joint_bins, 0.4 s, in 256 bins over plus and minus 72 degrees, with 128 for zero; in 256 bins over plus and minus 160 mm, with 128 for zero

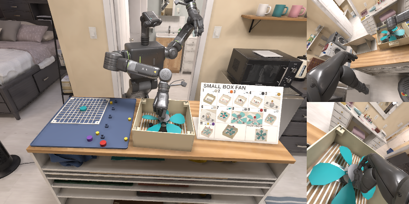R joints 110 19 -109 77 71 -82 94, 615 -123 91, 0 0 -100, 83 -56 0, 7, tips 18 31 106, 18 62 109, 7 45 63, -10 43 56, -22 42 50. L joints 17 135 46 105 133 -91 42, 260 238 442, 0 0 -100, -100 0 0, 96, tips 15 12 123, 21 -106 124, 4 -106 125, -13 -107 122, -28 -104 102. Torso joints 274. Base. Camera 1227 -461 640, -76 35 -55, 39 92 3

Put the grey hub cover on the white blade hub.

127 128 128 129 127 129 129 0 128 128 128 128 128 128 128 128 128 128 128 128 128 128 128 128 128 128 128 128 128 128 255 128 128 128 128 128 128 128 128 128 128 128 128 128 128 128 128 128 128 128
